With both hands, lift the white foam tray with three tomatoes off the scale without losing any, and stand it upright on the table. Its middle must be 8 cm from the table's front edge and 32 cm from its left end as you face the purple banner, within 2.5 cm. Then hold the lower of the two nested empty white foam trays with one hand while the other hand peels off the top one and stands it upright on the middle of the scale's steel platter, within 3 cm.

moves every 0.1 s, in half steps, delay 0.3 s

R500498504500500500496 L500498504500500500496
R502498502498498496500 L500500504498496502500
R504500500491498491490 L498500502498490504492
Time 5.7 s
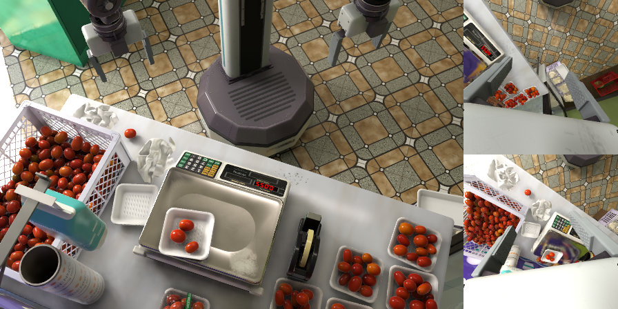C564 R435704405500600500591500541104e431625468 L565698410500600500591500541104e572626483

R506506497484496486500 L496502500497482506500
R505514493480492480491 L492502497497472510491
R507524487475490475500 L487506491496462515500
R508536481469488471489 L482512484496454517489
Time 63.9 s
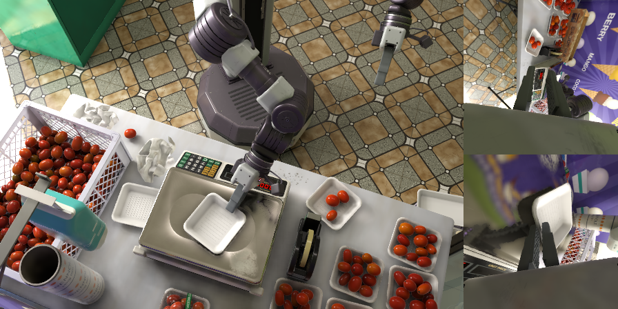C564 R492757334453565440460424449011e488678410 L586728405477561424471421446022e651690495

hold
hold
hold
hold
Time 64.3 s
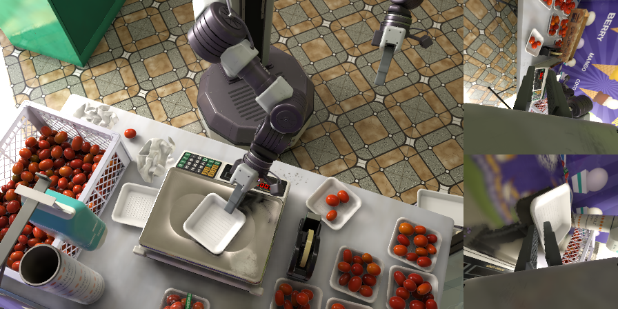C564 R491757334453565440460424449013e488678410 L586728405477561424471421446022e651690495

hold
R500498502
R502498502
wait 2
R498498504
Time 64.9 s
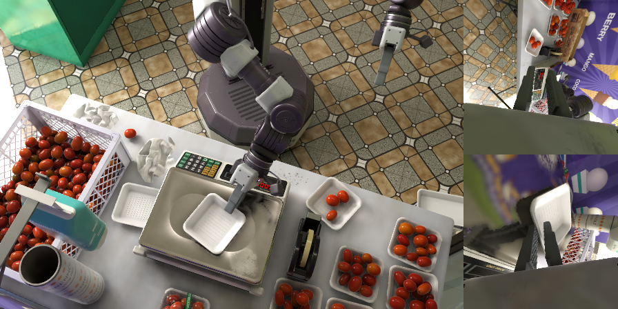C564 R492757334453565440460424449013e488678410 L586728405477561424471421446022e651690495

R498498504500500500507
R503490508
R508482515500500500515
R515470524
R518460532500498500500
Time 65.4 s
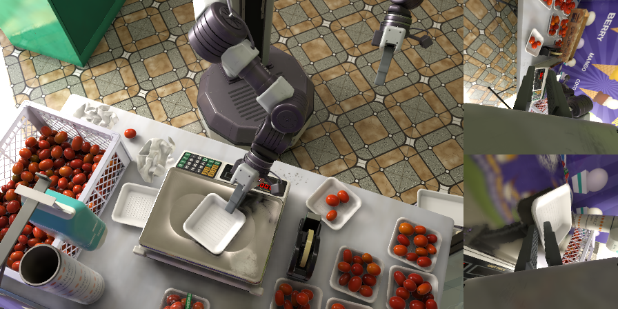C564 R492757334453565440460424449015e488678410 L586728405477561424471421446022e651690495

R514444539500496500500
R507430542500494500500
R497422541500494500500e480430522
R490418537500494500500e481420530
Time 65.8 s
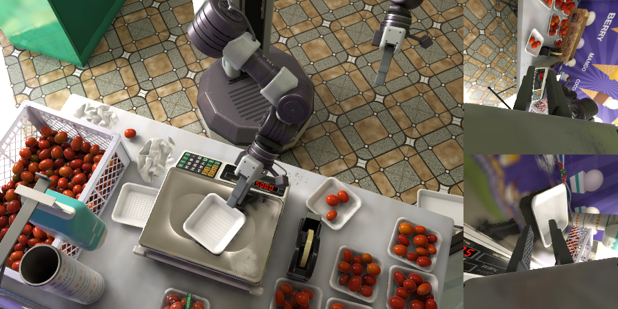C564 R495752338454565440461424448030e488673411 L586728405477561424471421446022e651690495

R486426534502494500500e484426532
R487440528502494500500e481444528
R488454519500494500500
R491466513500496500500
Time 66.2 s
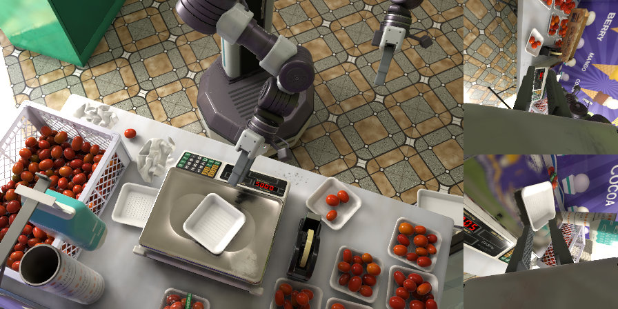C564 R495736346457565437463424447030e483658416 L586728405477561424471421446022e651690495

R495482509
hold
hold
hold
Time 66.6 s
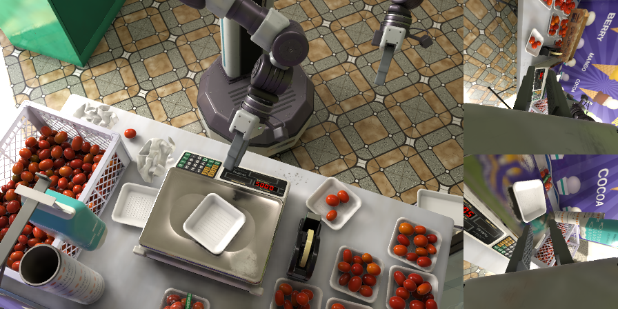C564 R493725350460565435465424445030e478649421 L586728405477561424471421446022e651691495

hold
hold
hold
hold
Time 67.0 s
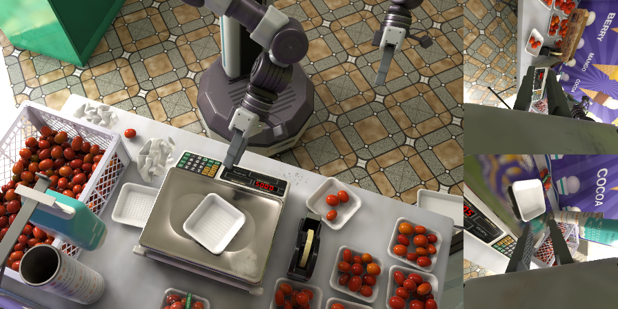C564 R493725350460565436465424445030e478648421 L586728405477561424471421446022e651690495

hold
hold
hold
hold
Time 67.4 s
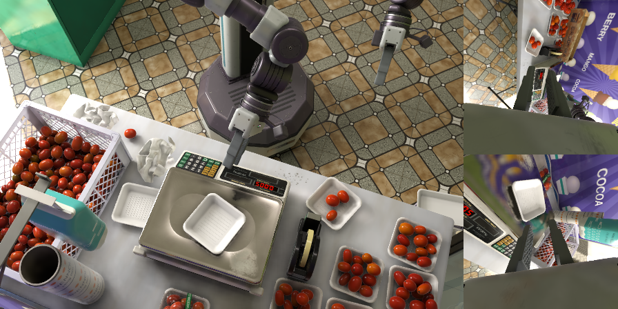C564 R493725351460565436465424445030e478648421 L586728405477561424471421446022e651690495

hold
hold
hold
hold
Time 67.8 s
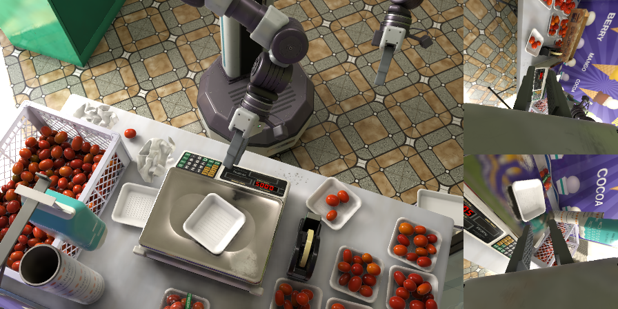C564 R493725350460565436465424445030e478648421 L586728405477561424471421446022e651690495

done
